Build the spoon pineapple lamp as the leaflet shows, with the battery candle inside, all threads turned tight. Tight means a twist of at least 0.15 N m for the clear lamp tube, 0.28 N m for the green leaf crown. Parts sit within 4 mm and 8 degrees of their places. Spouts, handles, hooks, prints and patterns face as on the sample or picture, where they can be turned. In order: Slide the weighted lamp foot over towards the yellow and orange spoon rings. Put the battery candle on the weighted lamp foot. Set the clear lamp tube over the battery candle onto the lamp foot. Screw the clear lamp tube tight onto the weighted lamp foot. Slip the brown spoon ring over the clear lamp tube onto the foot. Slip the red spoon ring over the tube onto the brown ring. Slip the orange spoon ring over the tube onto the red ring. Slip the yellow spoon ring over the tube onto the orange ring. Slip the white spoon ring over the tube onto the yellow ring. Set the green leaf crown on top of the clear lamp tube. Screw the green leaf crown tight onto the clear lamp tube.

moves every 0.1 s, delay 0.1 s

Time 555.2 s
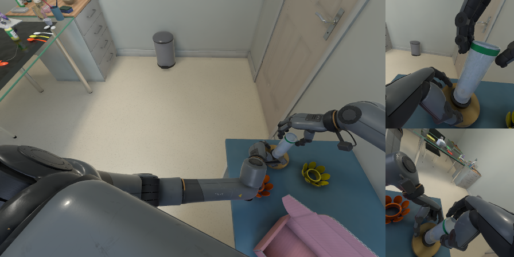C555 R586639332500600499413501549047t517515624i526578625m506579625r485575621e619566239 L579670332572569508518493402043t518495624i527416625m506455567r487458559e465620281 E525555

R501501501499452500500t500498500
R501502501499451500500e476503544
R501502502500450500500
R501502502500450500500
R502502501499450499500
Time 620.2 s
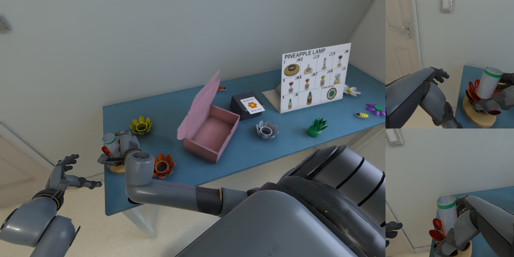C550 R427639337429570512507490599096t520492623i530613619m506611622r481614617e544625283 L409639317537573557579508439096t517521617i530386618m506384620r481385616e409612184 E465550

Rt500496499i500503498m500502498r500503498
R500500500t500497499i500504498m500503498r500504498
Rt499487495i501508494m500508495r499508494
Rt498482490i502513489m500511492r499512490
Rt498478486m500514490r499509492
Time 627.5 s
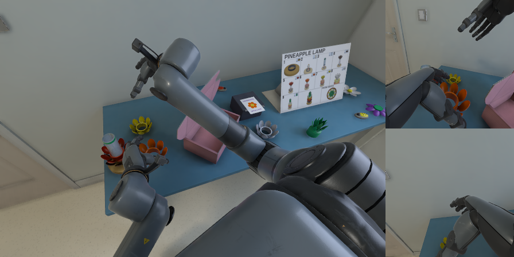C550 R455585367430572500500500600096t517480618i530614619m506614620r481614617e550611311 L464624328536573559578510439096t519506624i530388620m506393622r481387618e435625207 E465550

L473472531500499500500e474486538
L470478535e475483536
L468482536500499500500e482484531
L466487534500498500500e488486525
L464490532e488487522
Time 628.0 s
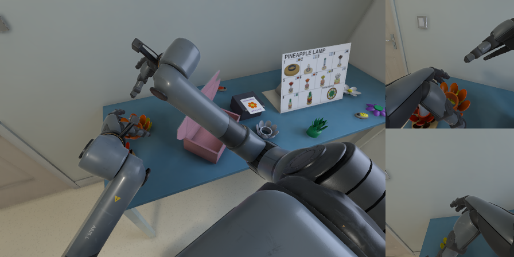C550 R455585367430572500500500600096t517480618i530614619m506614620r481614617e550611311 L450609344535573559580510440096t520506624i530388620m506393622r481387618e423618225 E465550

L465493525e488489515
L469495517501498500500
L476498505e499500500
L484502495e502504493
L493502494
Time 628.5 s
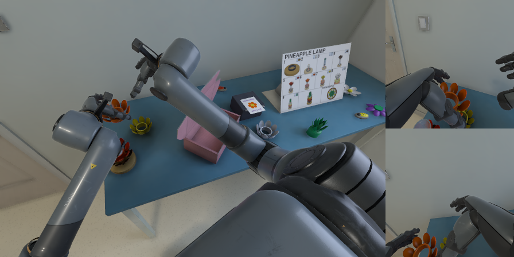C550 R455585367430572500500500600096t517480618i530614619m506614620r481614617e550611311 L433605355534572560581510443096t520506624i530388620m506393622r481387618e418613232 E465550

L498501497
hold
hold
hold
hold
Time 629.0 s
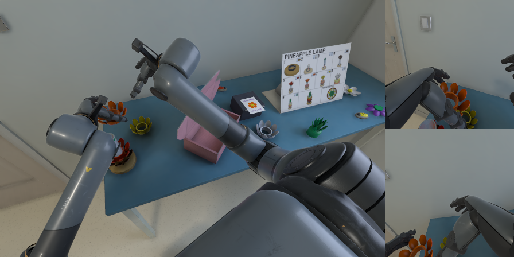C550 R455585367430572500500500600096t517480618i530614619m506614620r481614617e550611311 L431606354534572560581510443096t520506624i530388620m506393622r481387618e418614230 E465550

hold
L497501486500501500500
L494503473500502499500
L493504467500502499500
L493504470500503499500
L495508479
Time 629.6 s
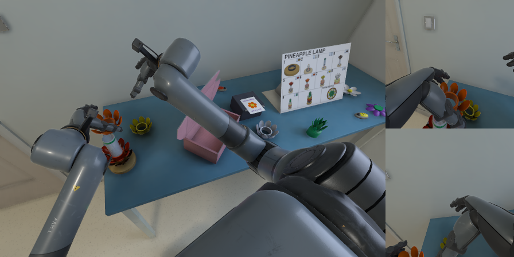C550 R455585367430572500499500600096t517480618i530614619m506614620r481614617e550611311 L429607343536572560580509441096t520506624i530388620m506393622r481387618e417617222 E465550

L498512489
L500512496
L500511499
L500511500
L500511500
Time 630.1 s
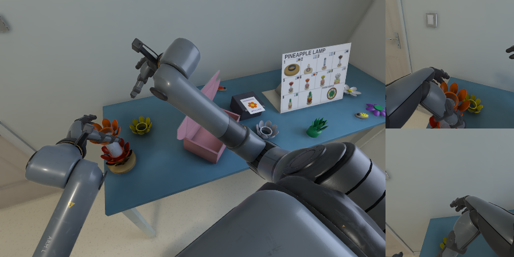C550 R455585367430572500500500600096t517480618i530614619m506614620r481614617e550611311 L427613338537572559579509440096t520506624i530388620m506393622r481387618e417619213 E465550

L500506500
L500502500
hold
hold
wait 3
L500512500e499500496
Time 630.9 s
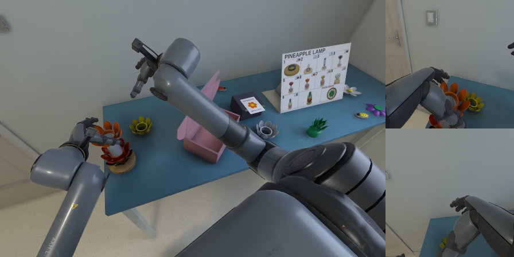C550 R455585367430572500500500600096t517480618i530614619m506614620r481614617e550611311 L428616338537572559579509440096t520506624i530388620m506393622r481387618e418619212 E465550

L500525500499500500500
L500531499
L501530499500500500500
L500525499
L500518499500500501500
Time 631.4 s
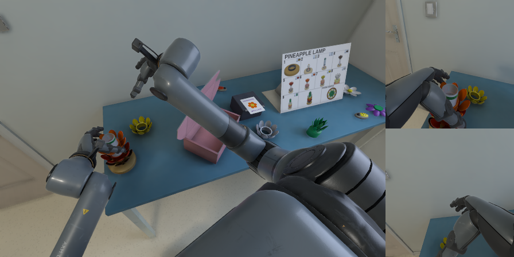C550 R455585367430572500500500600096t517480618i530614619m506614620r481614617e550611311 L428629338537572558579508439096t520506624i530388620m506392622r481387618e420621209 E465550

L500513500
L500510500
hold
hold
L501500500
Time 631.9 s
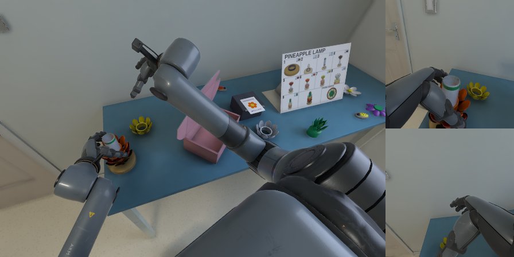C550 R455585367430572500500500600096t517480618i530614619m506614620r481614617e550611311 L428634338536573558579509439096t520506624i530388620m506392622r481387618e422622207 E465550

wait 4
Lt500497501m500504501
Lt500501500m500501500
Li500499499m500499499r500499499
Lt500501500i500498499m500498499r500498499
Lt500501500i500497498m500498499r500497498
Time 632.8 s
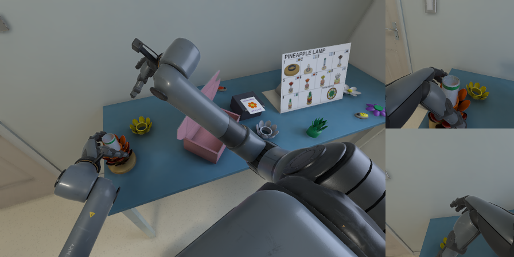C550 R455585367430572500500500600096t517480618i530614619m506614620r481614617e550611311 L428634338536573558579509439096t520508624i530387619m506391622r481386617e422622207 E465550

Lt500502499i500496497m500497498r500496498
Lt499510496i501492495m500492495r499494496
Lt498520491i501489491m500484490r499491493
Lt498522487i501488490m500483488r499488490
Lt498519487i501493493r499491492
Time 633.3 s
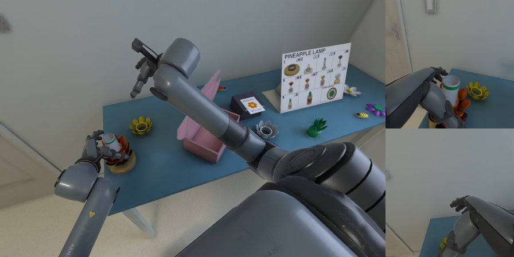C550 R455585367430572500500500600096t517480618i530614619m506614620r481614617e550611311 L428634338536573558579509439096t518522618i531377612m506378614r480377611e422622207 E465550

Li501495496r499494495
Lm500498499r500498497
Lt500502498m500499500
Lm500499500
Ri500498501 Lt500500499i500501500r500500501
R500507500501502500500t500502501i500497501r500498501 L497495495t500495503i499506505m500506505r501506506
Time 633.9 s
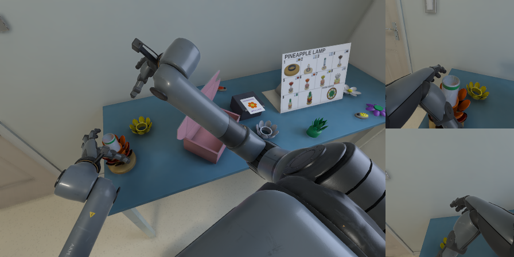C550 R455585367430572500500500600096t517480618i530613619m506614620r481614617e550611311 L428634338536573558579509439096t517537607i532370606m506369608r480370604e422622207 E465550

R499517501501505500500t500506502i500495502m500498500 L493487489t500491508i499511509m500512509r501511510e490497491
R497528502501510499500t500501501i500498501m500499500 L488483482t500488509i499510509m500512510r501512510e487495485
R493535504502514499500t500504501i500498501 L484484476t500488508i499511509m500512509r501512508e487494478
R490538504503517498500t500506502i500497501m500498501 L479498472t500496503i500500499m500499499r500504502e490494471
R488539504502517498500t500499499i500502499m500499501 L476517471t500497503i500502500m500499499r500503502e493494466
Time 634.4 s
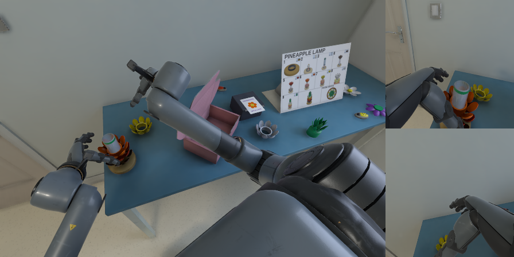C550 R453598369432572513516497599096t517484620i529609621m506613620r481612618e549614306 L422628329536573558579509439096t517523616i530383618m506383619r481384616e418620201 E465550

R487541504502517498500t500496499 L476526474t500502499i500504502m500503502r500502502e497494468
R488544503502517499500 L477526479t500496501i500503502m500504503r500503502e499494474
R492546501502516500500 L482522485t500498499i500503502m500505503e500495481
R498548499503514500500 L486518489t500498500i500502501
R503546497503510500500e502506486 L492512492t500502499i500499500m500501500
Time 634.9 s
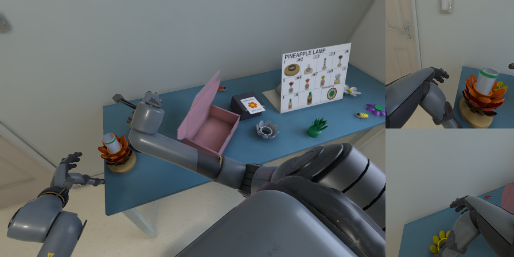C550 R448621371441573536545493589096t517482619i530611620m506612621r481612618e542619298 L411640318536573558579509439096t517520618i530386618m506385620r481387618e416617186 E465550

R507539496503506501500e509504489 Lt500497501i500502501m500502501
R506531498503504502500 Lt500498501i500501501m500500501
R501523501 L500500500i500501500m500500501
R497513502500501500500 Lt499495502i500502501m500501500
R498505502500501500500 Lt499500500i500501500m500501500
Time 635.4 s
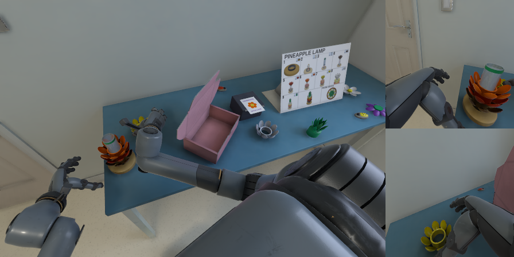C550 R449639371444570544554490584096t517482619i530611620m506612621r481612618e543622292 L409642316536573558579509439096t517519618i530387619m506386621r481387618e416616184 E465550

Lt500501500i500500501m500500499
Lm500499500
hold
hold
hold
R493508505
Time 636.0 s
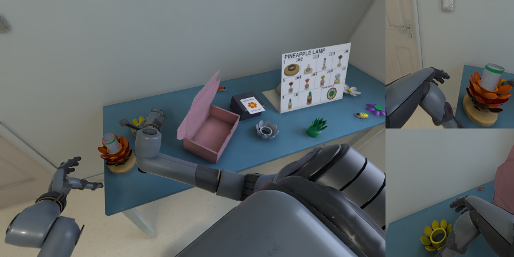C550 R449639371444570545554490583096t517482619i530611620m506612621r481612618e543622292 L409642316536573558579509439096t517519619i530387620m506386621r481387618e416616184 E465550

R486516511
R482520514
R484519513
R487515510
R490511507
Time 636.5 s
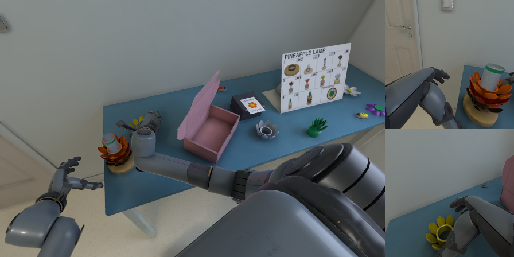C550 R443647376444570545554490583096t517482619i530611620m506612621r481612618e536621295 L409642316536573558579509439096t517519619i530388620m506386621r481387618e416616183 E465550

R492510505
R494508505
R497505503
hold
hold
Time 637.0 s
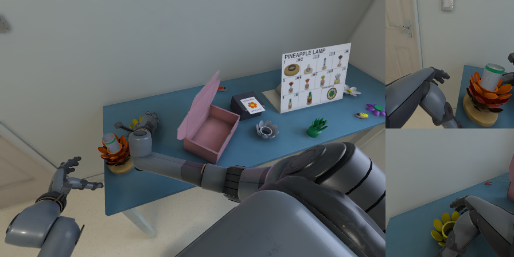C550 R439652379444570545554490583096t517482619i530611620m506612621r481612618e531619297 L409642316536573558579509439096t517519619i530388620m506386621r481387618e416616184 E465550

hold
hold
Rt501505502m500497501
Rt501508503m500495501
Rt501505502
Rt501508503m500495501
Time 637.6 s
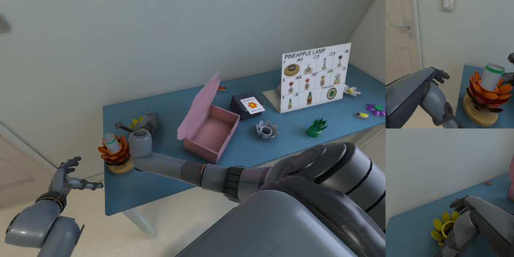C550 R439652379444570545554490584096t518487621i530611620m506609622r481612618e531619297 L409642316536573558579509439096t517519619i530388620m506386621r481387618e416616184 E465550

Rt501508503m500495501
Rm500495501
Rt501506501m500495500
Rt500506501m500495501
hold
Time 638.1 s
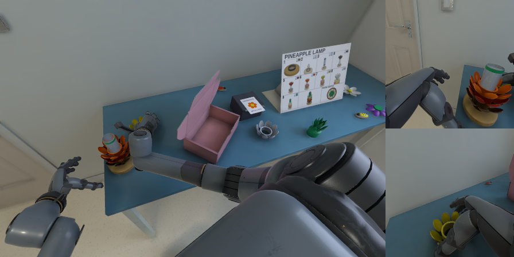C550 R439652379444570545554490584096t519494624i530611620m506605623r481612618e531619297 L409642316536573558579509439096t517519619i530388620m506386621r481387618e416616184 E465550

hold
R500488500t500504501e503499504
R501476499500498500500
R506464493500494500500
R511458486500490500500
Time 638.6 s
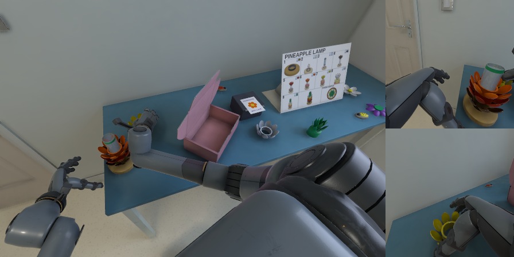C550 R439645379443570543552490585096t519494624i530611620m506605623r481612618e533619298 L409642316536573558579509439096t517519619i530388620m506386621r481387618e416616183 E465550

R512455479500488500500e529501499
R511457474500487500500e528499499
R508459470500487500500e525499499
R506460468500487500500e520498499 L500500500
R504461468500488500500e516498500
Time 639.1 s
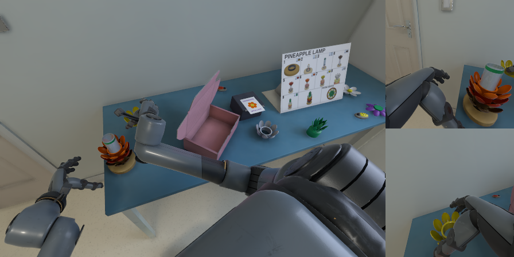C550 R445620363434570528530490595096t519494624i530611620m506605623r481612618e548619297 L409642316536573558579509439096t517519619i530388620m506386621r481387618e416616184 E465550

R504461469500489500500e512497502
R504467472500490500500e509498503
R502472475500491500500
R497483481500493500500
R492493486500495500500
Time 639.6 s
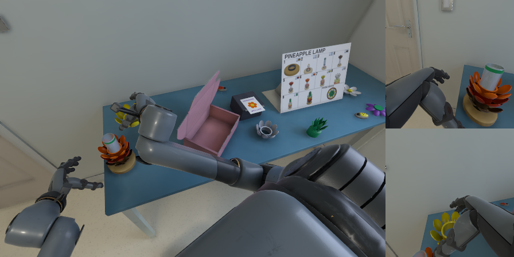C550 R446605350431570517514490598096t519494624i530611620m506605623r481612618e552618298 L409642316536573558579509439096t517519619i530388620m506386621r481387618e416616184 E465550

R493499493
hold
hold
hold
R500500500
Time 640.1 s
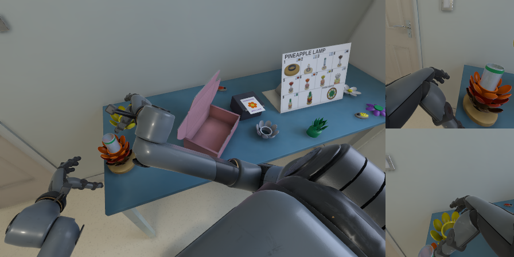C550 R444604347430570515511490599096t519494624i530611620m506605623r481612618e551619298 L409642316536573558579509439096t517519619i530388620m506386621r481387618e416616184 E465550

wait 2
R489502494500499500500
R478503488
R471504484500499500500e478501502
R470505483500499500500e478500502
R474505485500499501500e480501500
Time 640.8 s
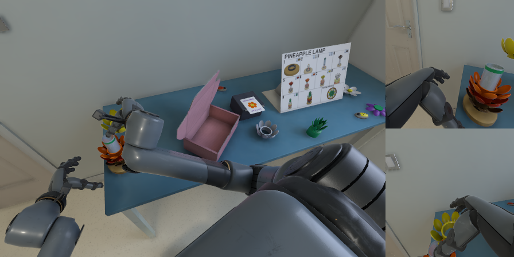C550 R436605343430570514510490599096t519494624i530611620m506605623r481612618e545619298 L409642316536573558579509439096t517519619i530388620m506386621r481387618e416616184 E465550

R480505489e485501499
R488508493
R495511496500499500500
R499512499
R500511500
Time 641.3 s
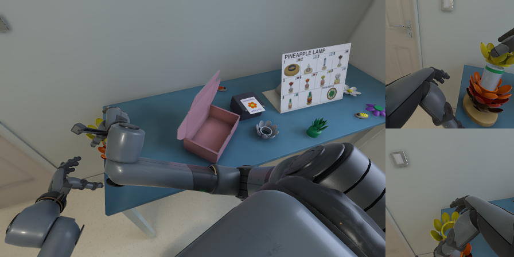C550 R427610338429570513509490599096t519494624i530611620m506605623r481612618e539620297 L409642316536573558579509439096t517519619i530388620m506386621r481387618e416616184 E465550

R500510500
R501509500
R501505500
R500502500
hold
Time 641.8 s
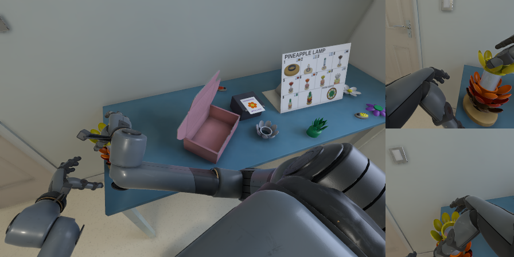C550 R427614338429570513508490599096t519494624i530611620m506605623r481612618e540620296 L409642316536573558579509439096t517519619i530388620m506386621r481387618e416616184 E465550

hold
hold
hold
R500511500
R500523499
R501526499e509502496
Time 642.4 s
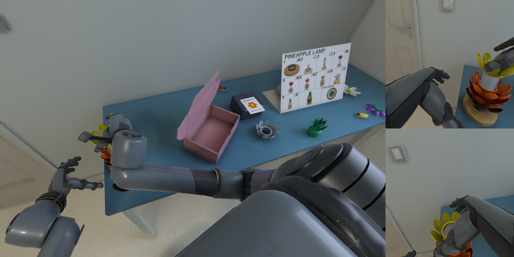C550 R427618338429570513508490599096t519494624i530611620m506605623r481612618e541621296 L409642316536573558579509439096t517519619i530388620m506386621r481387618e416616184 E465550

R501520499e507501498
R501515500e505501497
R500510499e503501497
R500506500e501500499
R500502500
